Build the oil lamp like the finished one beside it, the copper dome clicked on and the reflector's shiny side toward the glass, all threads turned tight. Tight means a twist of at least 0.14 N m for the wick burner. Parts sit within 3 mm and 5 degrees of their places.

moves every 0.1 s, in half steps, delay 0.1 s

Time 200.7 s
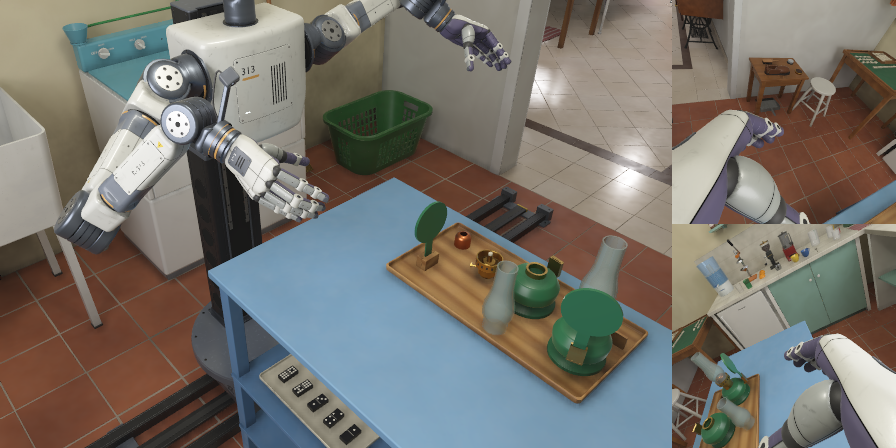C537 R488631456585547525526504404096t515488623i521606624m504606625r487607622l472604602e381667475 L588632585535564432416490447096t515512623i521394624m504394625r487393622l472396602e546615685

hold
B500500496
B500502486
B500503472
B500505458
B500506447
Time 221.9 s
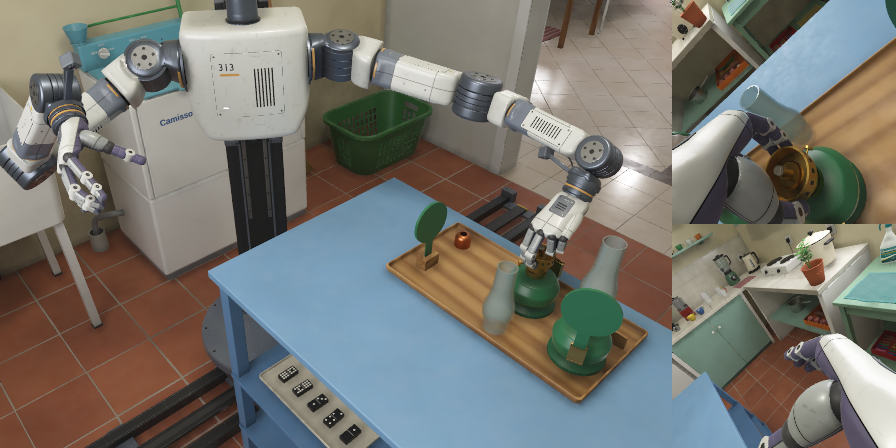C537 R408631458585547475470504405096t515488623i521606624m504606625r487607622l472604602e330667531 L602692482502600500577499563055t515490624i524420625m506420625r490456556l478458551e578642562

L501500501500426500500i500494500r500502504l500501504e538492594
L500498503499408501500t500502500m500496500r500504505l501503504
L497498503499406501500t500499500r500502506l501501505
L497498500497408500500r500500504
L499500499497410500500r500500504l500500503
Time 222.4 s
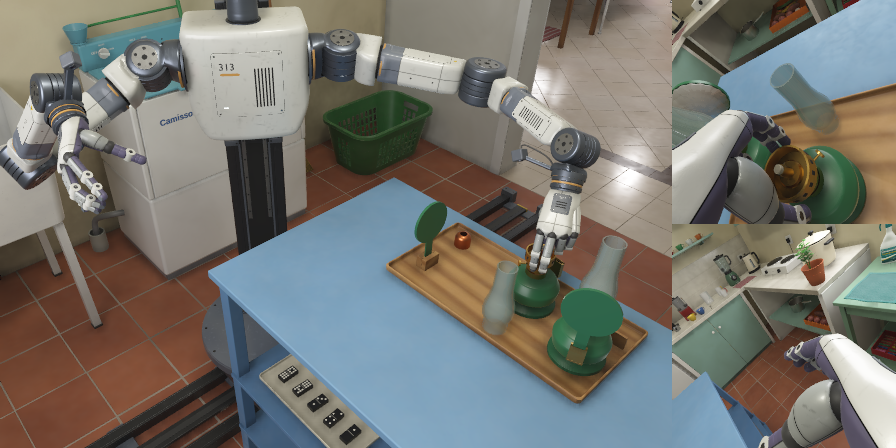C537 R408631458585547475470504405096t515488623i521606624m504606625r487607622l472604602e330667531 L603692482502600501531498595066t515494624i524413625m506413625r490460561l478461555e584640579

L499500499499412501500r500500502
L500500500499414501500r500500502l500500502
L501500501499412501500r500500502
L500500500499408499500l501500501
L500500497499400499500e493504461
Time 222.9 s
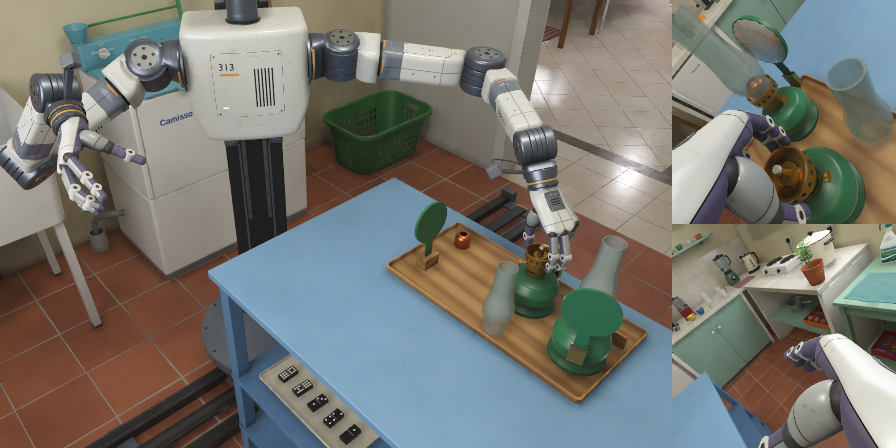C537 R408631458585547475470504405096t515488623i521606624m504606625r487607622l472604602e330667531 L602692482500600501451499587064t515493624i524413625m506413625r490460566l478461559e585638585

L500498497500390500500
L501498499500382500500
L500500500500380500500e472516405
L501500501500380500500
L501500501501378499500
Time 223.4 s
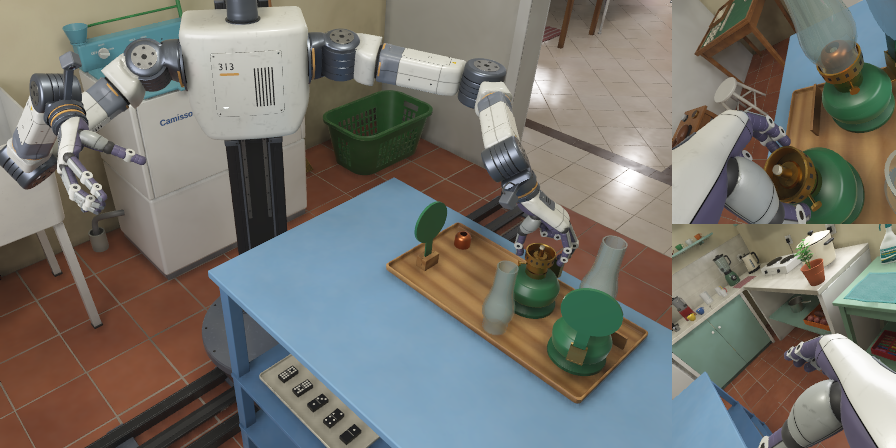C537 R408631457585547475469504405096t515488623i521606624m504606625r487607622l472604602e330667531 L602692482500600499401500511064t515493624i524413625m506413625r490460566l479461559e580641567

L500500500503380500500e443508389
L497502500501380501500
L497500500500408500500
L496502502503452500500
hold
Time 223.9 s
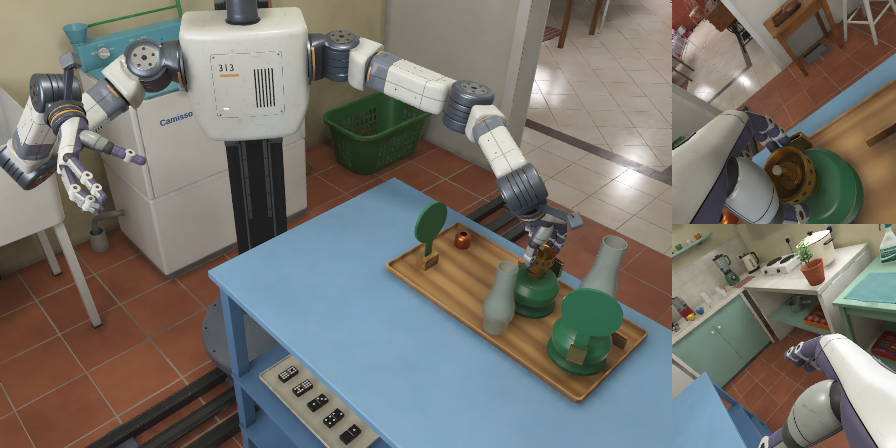C537 R408631457584547475469504405096t515488623i521606624m504606625r487607622l472604602e330667531 L602692482500600499427500431064t515493624i524413625m506413625r490460566l479461559e569643547

hold
hold
L500500500500494500500t500494500i499505500m500505500
L500500500500486500500
L500500500500482500500i500505500m500505500
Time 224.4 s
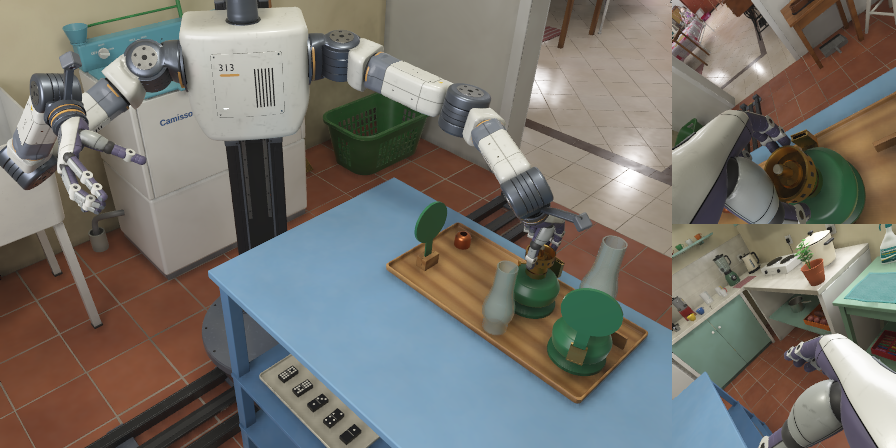C537 R408631457585547475469504405096t515488623i521606624m504606625r487607622l472604602e330667531 L602692482501600500434501425060t515490624i524416625m506416625r490460566l479461559e567643544

L500500500500484500500t500496500i500505500m500505500
Lt500501500i500505500m500505500
L501500499500504500500t501498500i500501500m500501500
L501502499500538500500t501490500i499503500m500503499r500500498l500500499
L500502500500574500500t502483498i499506499m500506498r500500497l500500497
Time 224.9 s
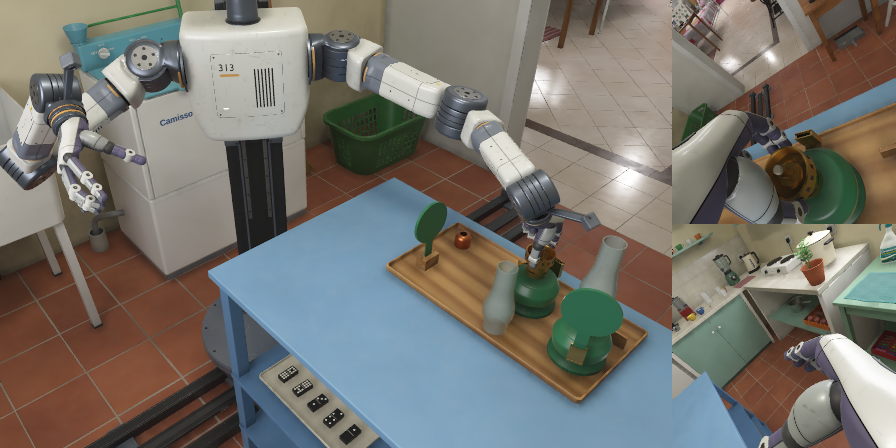C537 R408631457585547475470504405096t515488623i521606624m504606625r487607622l472604602e330667531 L603692482500600500439501420054t514489624i524420625m506420626r490460566l479461559e566642542

L499502501500602500500t501482498i499508499m500509498e565496594
L500504503500614500500t501482497i499510499m500510498r500500497
L500502503500616500500r500500497l501499498
L500502503499618501500l501499498e549482609
L499502501499618501500r500500497l501499498
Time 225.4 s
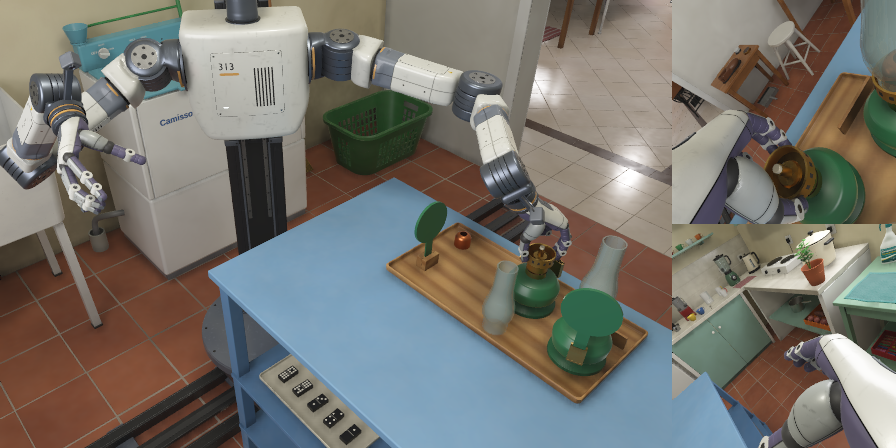C537 R408631458585547475470504405096t515488623i521606624m504606625r487607622l472604602e330667532 L602692482501600500400501499051t516486624i524420625m506420625r490460561l479460555e581641569

L500502503500618500500l500500498
L500502503500614500500r500499497l500500498
L500502503500608500500
L500504503499598501500t499483498r500499498l500499498
L501504501499590501500
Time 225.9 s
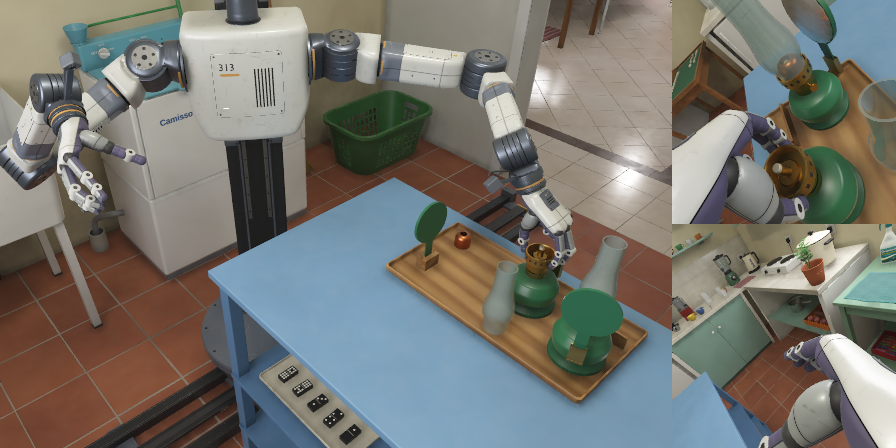C537 R408631457585547475470504405096t515488623i521606624m504606625r487607622l472604602e330667531 L602692483501600500436500577051t516486624i524420625m506420625r490459558l479460553e585638585

L503502500499584501500r499499498
L504502501500582500500
L504502501501580501500
L504502501501582501500r500498499l500499500e493508458
L504502501501588501500
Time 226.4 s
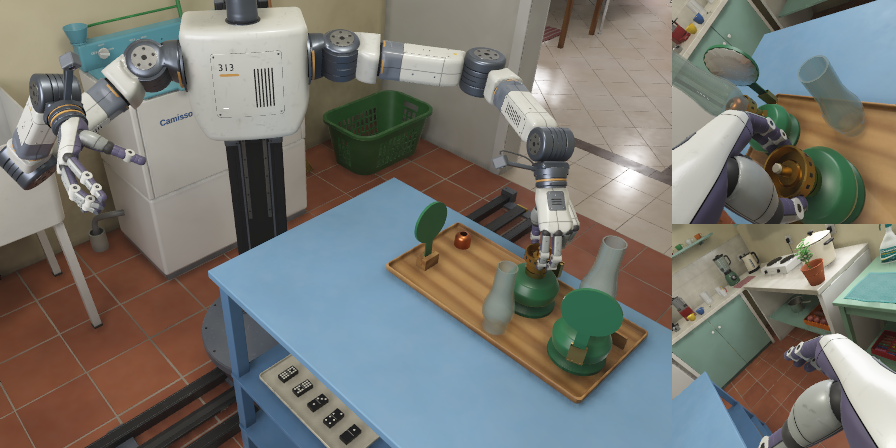C537 R408631457585547475469504405096t515488623i521606624m504606625r487607622l472604602e330667531 L602693483501600500505500600051t515486624i524420625m506420625r490458556l478459551e585638586

L506504500500596500500
L504504498500592503500
L501502499500580503500
L501502499501554501500t498483497i499510499
hold
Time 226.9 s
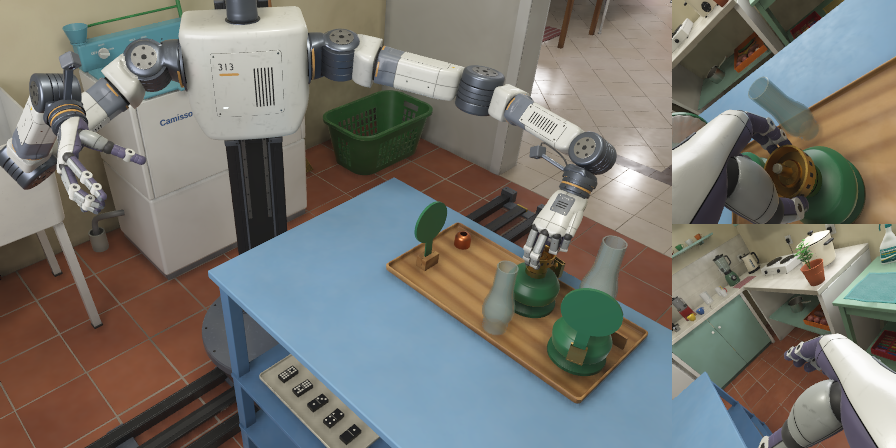C537 R408631458585547475469504405096t515488623i521606624m504606625r487607622l472604602e330667532 L603693483500600499571501570051t516486625i524420625m506420625r490457556l478458551e580642566

L500502500501506501500
hold
hold
Lt500488499i499506500m500507499
L501500499500498500500t500496500i500502500m500502500
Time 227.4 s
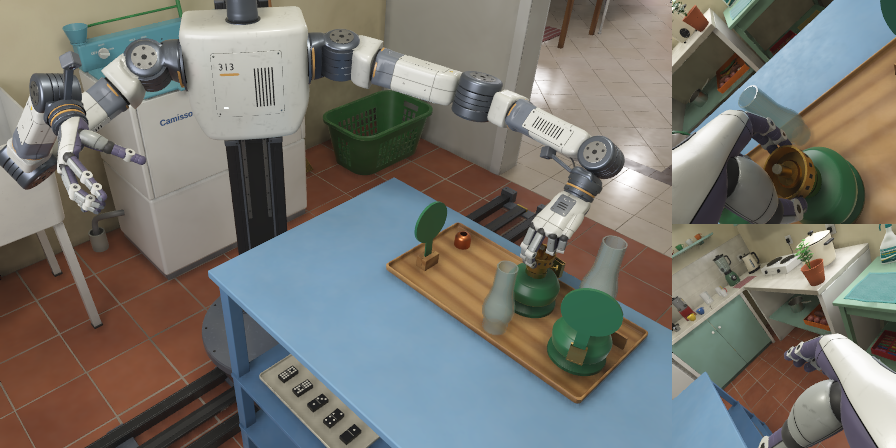C537 R408631458585547475470504405096t515488623i521606624m504606625r487607622l472604602e330667532 L603693483500600499579501562051t514486624i524420625m506420625r490457556l478458551e578642561

L501500499500496500500t500501500i500499500m500499500
L501500499500490500500t500503500i500496500m500496500
L501502499500460500500t500506500i500495500m500495500r500500501
L501500499500428500500t500506500i499494500m500494500r500501502l500500503e537492598
L500498503500410500500t501504500i500497500m500497500r500502506l501502505
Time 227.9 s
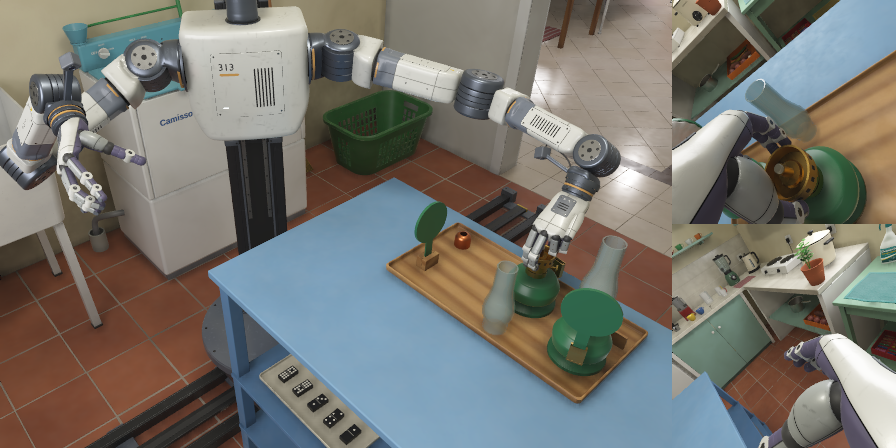C537 R408631457585547475470504405096t515488623i521606624m504606625r487607622l472604602e330667532 L603693483500600500566500575061t514491625i524415626m506415625r490457556l478458551e580642565

L497498503499410501500t501501500r500501504l501503506
L497500500499410501500m500501500r500502506
L499500499499412501500r500501505l500500502
L499500499499416501500r500502503l500500502
L497500500500418500500r500500502
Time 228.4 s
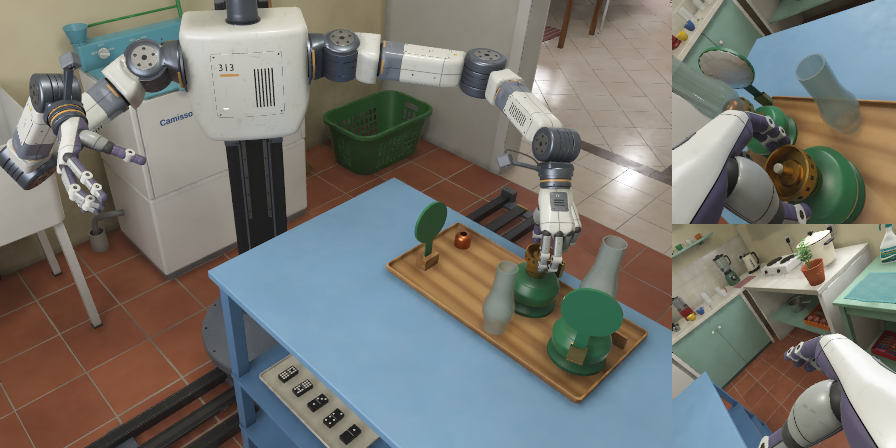C537 R408631457585547475470504405096t515488623i521606624m504606625r487607622l472604602e330667531 L603693483500600500497500600065t515493624i524413626m506414625r490460564l479460558e585638586

L497500500500416500500
L501498499499412499500
L503500497499406499500r500500501e496498469
L501500499500396500500
L501500499500386500500l500500501
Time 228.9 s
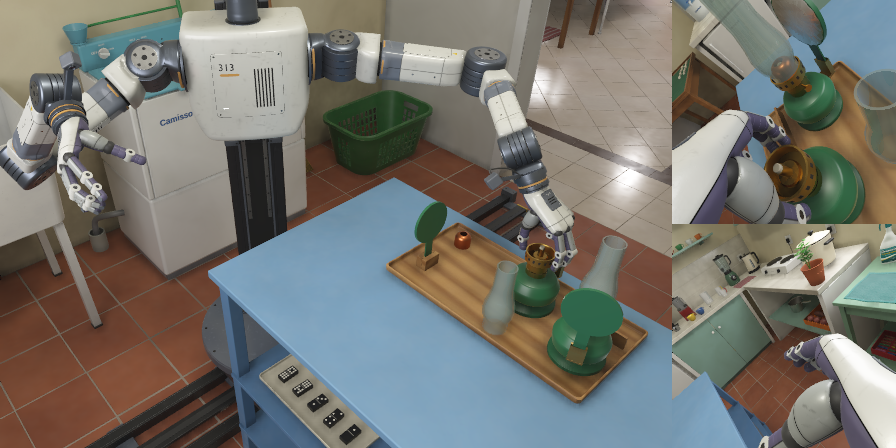C537 R408631457585547475469504405096t515488623i521606624m504606625r487607622l472604602e330667531 L603693483500600499423500564065t515493624i524413626m506414625r490460566l478461559e585637583

L501500499500380500500
L501500499500378500500
L499500499501380501500
L499502499501380501500e449508388
L497500500501380501500
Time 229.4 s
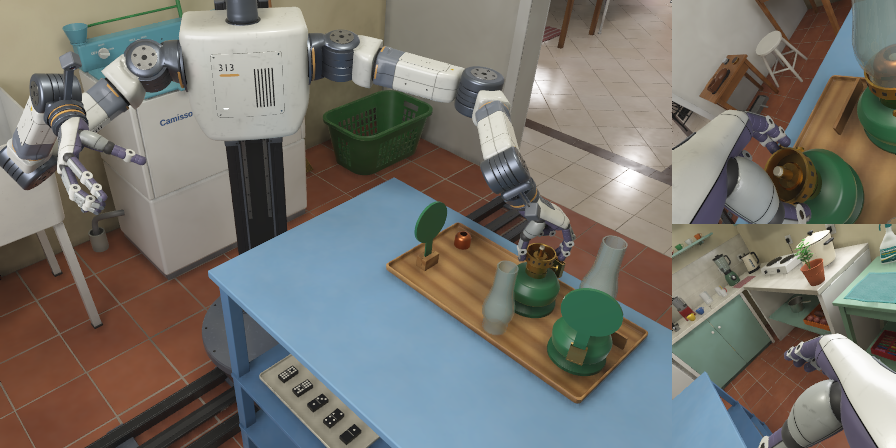C537 R408631457584547475469504405096t515488623i521606624m504606625r487607622l472604602e330667531 L603693483500600498405500469065t515493624i524413626m506414625r490460566l478461560e577641559

L499498501501394501500
L496502502503434503500
L499502501
hold
hold
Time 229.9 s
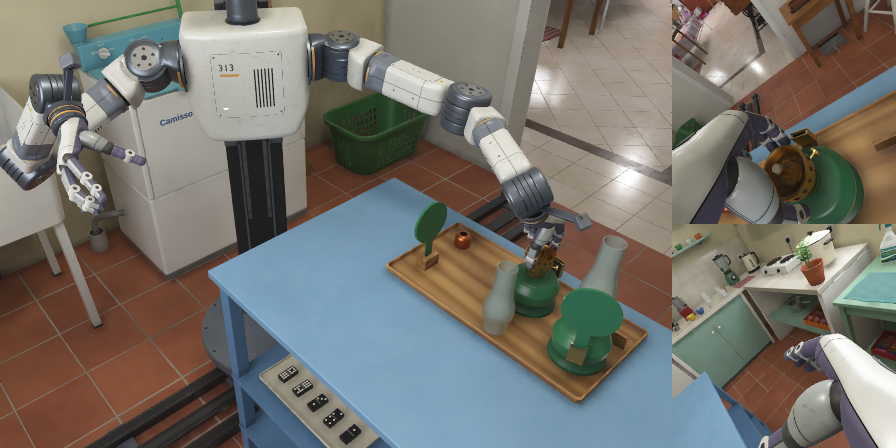C537 R408631457585547475469504405096t515488623i521606624m504606625r487607622l472604602e330667531 L603693483500600500432500427065t515493624i524413626m506414625r490460566l478461560e569642546

L500500500500492500500t500498500i500502500m500502500
L499500499500486500500t500495500i500504500m500505500
L499500499500482500500i500504500
L500500500500484500500t500496500i500505500m500505500
L501500501500492500500t500496500i500505500m500505500
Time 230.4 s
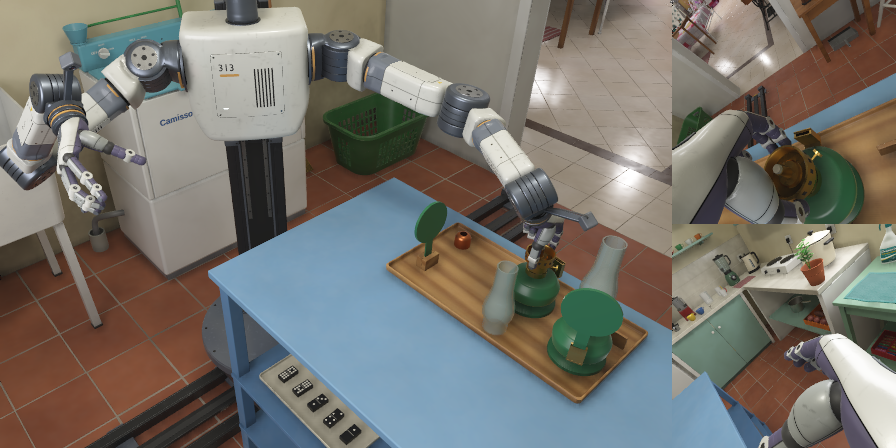C537 R408631457585547475469504405096t515488623i521606624m504606625r487607622l472604602e330667531 L603693483500600499440500420056t515489625i524418626m506418626r490460566l478461560e566642543

L500500500500506500500t500496500i500505500m500501500
L500502500500542500500t500501500i499500500
L500504500500580500500t501485498i499507499m500508498r500500498l501500499
L500504500500604500500t502469493i498515497m500516495r500500497l501500497e562492592
L499502501500608500500t503457487i498522495m500522493
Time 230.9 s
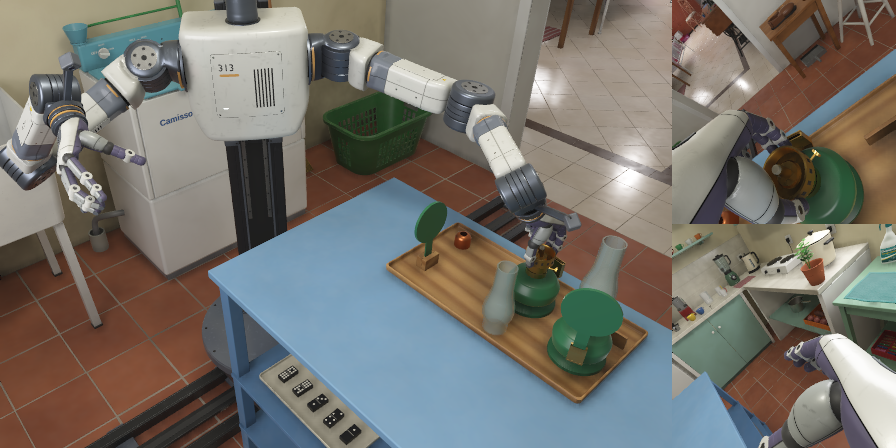C537 R408631457585547475470504405096t515488623i521606624m504606625r487607622l472604602e330667531 L603693483500600500412500453051t516486624i523421625m506420625r490460565l479461559e574642554

L499502501500610500500i498521496r500500497l501500497
L499502501500608500500t503457487i498522496m500522494r500500497l501500498
L500502503500610500500r500500497l500500498
L500504503500610500500t502458486i498523495r500500497l500500498
L500506503501610501500e521480580
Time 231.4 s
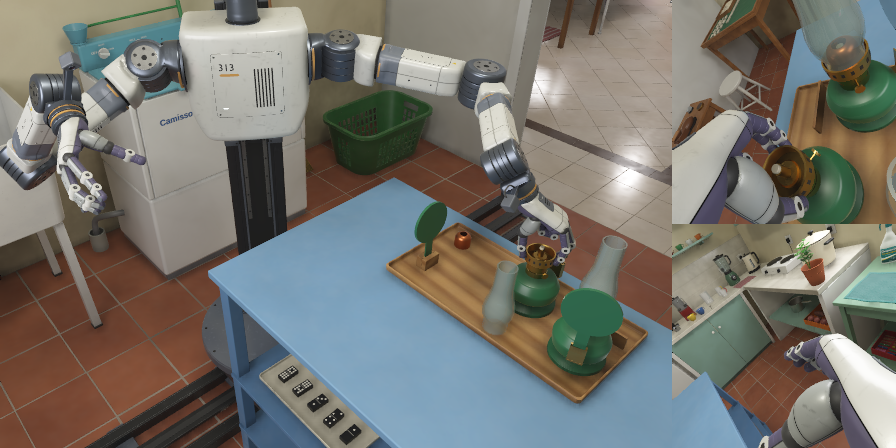C537 R408631457585547475470504405096t515488623i521606624m504606625r487607622l472604602e330667531 L602693483500600500410500544050t516485624i524421625m506420625r490460560l479460555e584639577

L501508501501608501500m499523493r500499497l500499498
L501510501500600500500
L501510501499592501500
L503510503501584501500r499499498l500499498
L504512501501582501500
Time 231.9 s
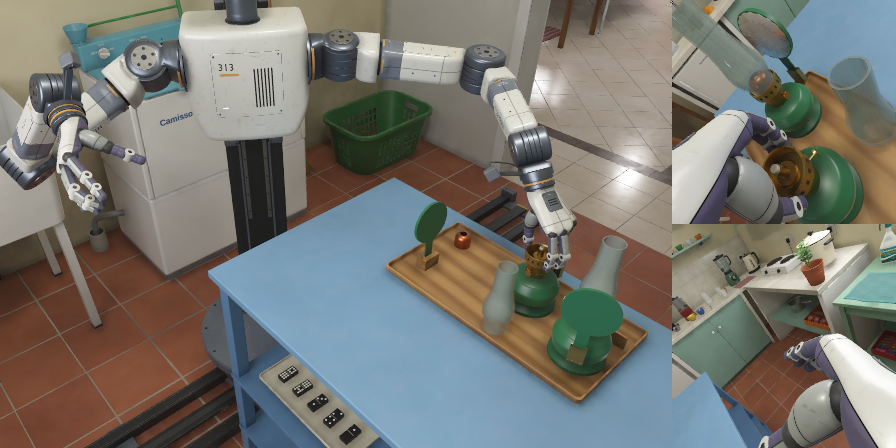C537 R408631458585547475470504405096t515488623i521606624m504606625r487607622l472604602e330667531 L602693483501600501473500596049t515485624i523421625m505420625r490459557l479459552e586637587

L504514501501580501500
L504514501501576501500r500498499
L503516500501570501500
L503516500501564501500
L503516500503562503500
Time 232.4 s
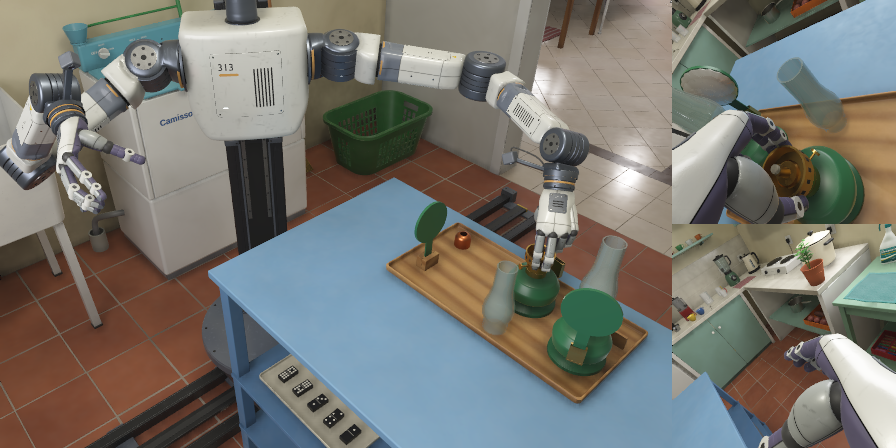C537 R408631458585547475469504405096t515488623i521606624m504606625r487607622l472604602e330667531 L602693483502600499534500594049t517485624i523421625m505421625r490457556l478459551e585640581

L503516500504562501500
L503516500504562501500t499458486
L501516501503546500500
hold
Lt494458486m501520494
